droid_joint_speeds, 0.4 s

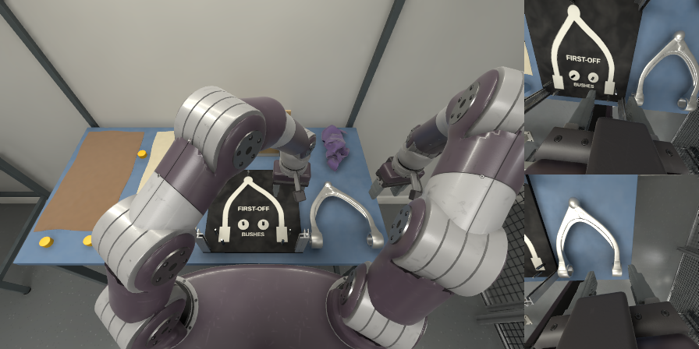R joints 29 21 20 107 1 32 -38, 377 -360 202, 0 1 -100, 16 -99 -1, 58. L joints -40 27 22 91 -1 40 37, 378 -76 201, 0 2 -100, -7 -100 -2, 57. Torso joints 771. Base. Head 0 56. Camera 13 -2 835, 56 0 -83, 0 -100 0

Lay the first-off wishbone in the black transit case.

[0.07, 0.16, 0.06, -0.09, 0.01, -0.11, -0.11, 0.41, -0.24, 0.48, -0.13, -0.50, 0.01, 0.17, 0.21, 0.43, 0.000, 0.000, 0.000, 0.000, 0.00, 0.00]
